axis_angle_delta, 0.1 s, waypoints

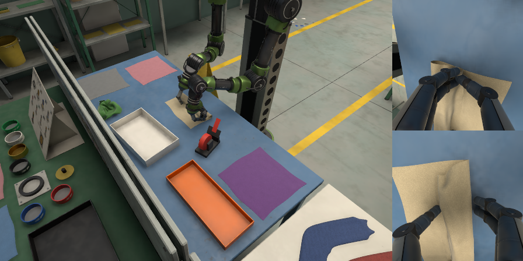R 438 -55 19, 0 0 -100, -100 0 0, 60, tips 0 -40 146, 12 38 147, -12 38 147. L 472 129 21, -38 -1 -93, 93 3 -38, 0, tips 0 4 146, 12 -4 147, -12 -3 147. Base. Camera 1062 915 944, -40 -57 -72, -80 60 -3

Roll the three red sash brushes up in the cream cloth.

right position: 0.1 0.0 -0.1; rotation: 0.02 0.91 0.42 0.1; gripper: 5.7; thumb: 0.0 0.3 0.0; index: 0.0 -0.3 0.0; middle: 0.0 -0.3 0.0
left rotation: -0.69 -0.72 0.07 0.6; thumb: 0.0 -1.7 -0.9; index: 0.0 1.4 -0.7; middle: 0.0 1.4 -0.7
base: 0.0 0.0 0.0
